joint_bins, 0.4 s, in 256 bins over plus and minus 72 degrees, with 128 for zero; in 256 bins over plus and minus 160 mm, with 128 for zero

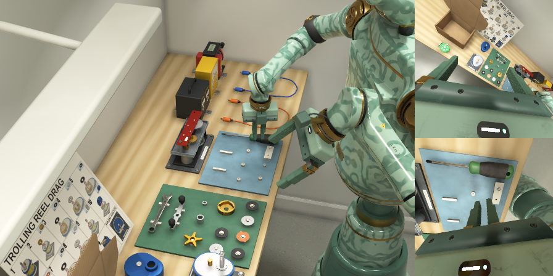R joints 18 59 -48 114 79 -94 -15, 315 -315 85, 0 0 -100, -100 3 0, 14. L joints 64 79 -26 136 118 -104 -90, 391 306 518, 66 -18 -73, -2 -98 21, 110. Torso joints 473. Base. Camera 636 1298 1396, -7 -77 -63, -99 10 -1

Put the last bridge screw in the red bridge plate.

120 135 123 133 117 142 78 32 128 128 128 128 128 128 128 255 128 128 128 128
